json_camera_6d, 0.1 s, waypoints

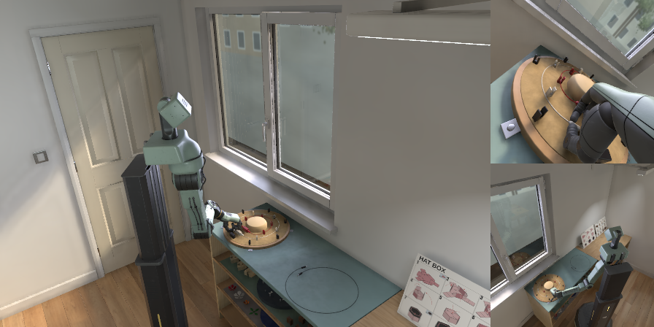R -66 424 2397, 17 89 43, 95 -26 18, 0, tips 22 42 128, 25 66 130, 8 53 79, -13 49 71. Base. Camera 1381, -6 -91 -41
{"arm": {"position": [-0.066, 0.424, 2.397], "rotation": [-0.274, -0.379, 0.884, 0.947, -0.264, 0.180], "gripper": 0.000, "thumb": [0.022, 0.042, 0.128], "index": [0.025, 0.066, 0.130], "middle": [0.008, 0.053, 0.079], "ring": [-0.013, 0.049, 0.071]}, "base": [0.000, 0.000, 0.000]}

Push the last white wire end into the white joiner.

{"arm": {"position": [-0.066, 0.420, 2.395], "rotation": [-0.273, -0.377, 0.885, 0.948, -0.264, 0.180], "gripper": 0.001, "thumb": [0.023, 0.046, 0.127], "index": [0.025, 0.063, 0.129], "middle": [0.008, 0.054, 0.078], "ring": [-0.013, 0.050, 0.070]}, "base": [0.000, 0.000, 0.000]}
